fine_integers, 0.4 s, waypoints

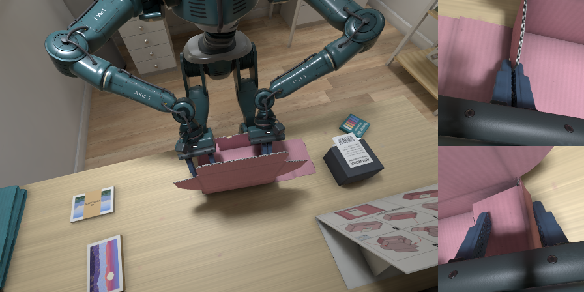R 542 -120 82, 57 12 -81, 1 -99 -14, 54. L 508 94 33, 63 -1 -78, -1 -100 0, 3. Base. Camera 814 -71 697, -51 1 -86, 14 99 -7
54204,-11953,8244,-28681,511,-9066,5400,50812,9402,3289,29575,-136,10476,264,0,0,0

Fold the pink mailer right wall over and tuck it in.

54496,-11942,7970,-28683,519,-8966,5534,51128,9474,2995,29574,-112,10352,0,-12,14,10
